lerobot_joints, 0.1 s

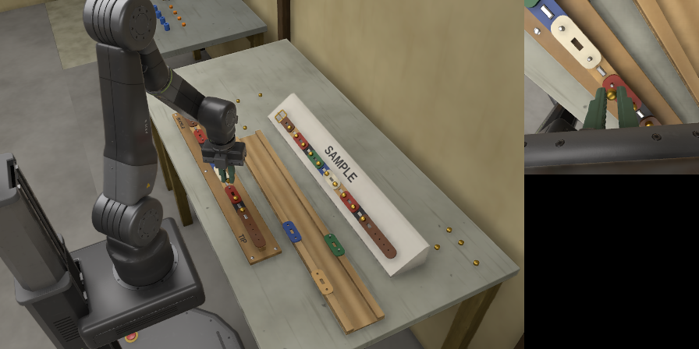R joints -38 25 119 0 36 -17, 345 140 73, 0 0 -100, 82 -58 0, 12. Torso joints 477. Base. Camera 83 -791 1020, 26 67 -70, 91 -41 -5
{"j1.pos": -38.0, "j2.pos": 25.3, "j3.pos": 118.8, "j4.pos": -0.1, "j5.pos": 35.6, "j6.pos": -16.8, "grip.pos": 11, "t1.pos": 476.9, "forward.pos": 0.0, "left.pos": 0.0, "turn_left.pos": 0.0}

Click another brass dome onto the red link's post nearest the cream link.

{"j1.pos": -38.2, "j2.pos": 26.0, "j3.pos": 119.0, "j4.pos": -0.2, "j5.pos": 34.7, "j6.pos": -16.6, "grip.pos": 0, "t1.pos": 476.9, "forward.pos": 0.0, "left.pos": 0.1, "turn_left.pos": 0.0}
